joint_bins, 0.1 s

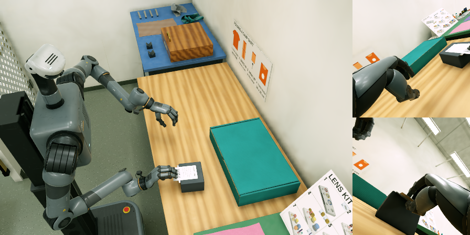R joints -25 13 -39 105 46 53 -55, 459 -124 73, 96 -12 -27, 26 -4 96, 10, tips 17 35 122, 25 60 124, 6 62 124, -14 63 121. L joints 15 77 -52 130 0 -30 77, 499 143 143, 26 -25 -93, -87 35 -34, 39, tips 17 -19 124, 26 -75 124, 6 -75 124, -15 -75 121. Torso joints 697. Base. Camera 355 -935 1214, 12 72 -69, 97 -23 -6

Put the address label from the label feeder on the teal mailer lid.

128 128 128 128 128 128 128 15 129 135 127 128 123 127 128 126 127 128 128 128 128 128 128 128 128 128 128 106 128 128 128 128 128 128 128 128 128 128 128 128 128 128 128 128
